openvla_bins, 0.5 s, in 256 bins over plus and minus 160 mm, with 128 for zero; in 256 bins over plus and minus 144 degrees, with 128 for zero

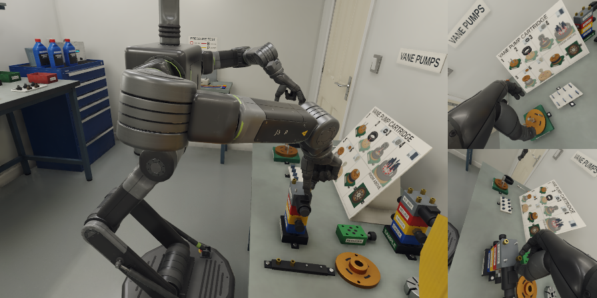R 217 97 673, -4 91 41, 62 -30 73, 8, tips 15 31 125, 15 63 125, 6 44 74, -10 40 66, -21 39 59. L 253 -163 1062, -3 91 41, -99 -8 9, 72, tips 15 -3 125, 23 -90 126, 6 -91 126, -10 -40 66, -22 -39 59. Base. Camera 530, 4 -91 -41

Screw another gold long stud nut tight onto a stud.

128 127 129 130 84 108 20 128 128 128 128 128 128 128 128 128 128 128 128 128 128 128 128 128 128 128 128 128 193 128 128 128 128 128 128 128 128 128 128 128 128 128 128 128 128 128 128
